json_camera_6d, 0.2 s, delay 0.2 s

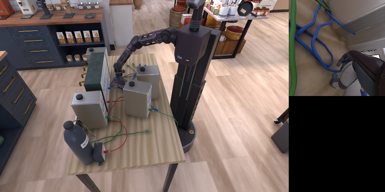R -215 -62 1406, -32 83 45, 65 54 -54, 12, tips 14 22 91, 15 57 92, 5 37 62, -8 34 56, -18 33 50. Base. Camera 1830, 0 -70 -71
{"arm": {"position": [-0.215, -0.062, 1.406], "rotation": [0.691, -0.124, 0.712, 0.650, 0.537, -0.537], "gripper": 0.012, "thumb": [0.014, 0.022, 0.091], "index": [0.015, 0.057, 0.092], "middle": [0.005, 0.037, 0.062], "ring": [-0.008, 0.034, 0.056], "little": [-0.018, 0.033, 0.050]}, "base": [0.000, 0.000, 0.000]}

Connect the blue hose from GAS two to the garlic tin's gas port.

{"arm": {"position": [-0.216, -0.059, 1.408], "rotation": [0.691, -0.124, 0.712, 0.650, 0.538, -0.537], "gripper": 0.012, "thumb": [0.014, 0.022, 0.091], "index": [0.014, 0.057, 0.092], "middle": [0.005, 0.037, 0.062], "ring": [-0.008, 0.034, 0.056], "little": [-0.018, 0.033, 0.050]}, "base": [0.000, 0.000, 0.000]}
